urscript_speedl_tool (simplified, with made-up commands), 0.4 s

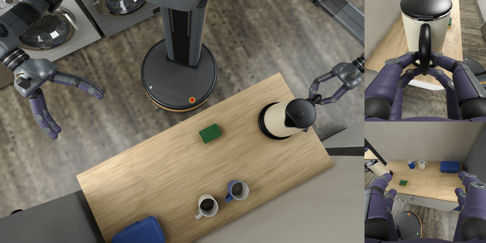R -315 682 120, 59 53 -61, -76 13 -63, 151, tips 22 -87 176, 22 87 176, -22 87 176, -22 -87 176. L 546 980 232, -62 60 -51, -63 1 78, 0, tips 23 10 175, 22 -10 176, -22 -15 175, -22 13 174. Camera 2023, -1 99 13, 100 1 0

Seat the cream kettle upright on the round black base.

right: speedl(in_tool([0.000, 0.000, 0.000, 0.00, 0.00, 0.00]), a=5)
right: rq_move(0)
right: set_thumb([0.000, 0.000, 0.000])
right: set_index([0.000, 0.000, 0.000])
right: set_middle([0.000, 0.000, 0.000])
right: set_ring([0.000, 0.000, 0.000])
left: speedl(in_tool([-0.033, 0.001, 0.023, 0.00, -0.05, 0.01]), a=5)
left: rq_move(255)
left: set_thumb([0.000, 0.000, 0.000])
left: set_index([0.000, 0.000, 0.000])
left: set_middle([0.000, 0.000, 0.000])
left: set_ring([0.000, 0.000, 0.002])
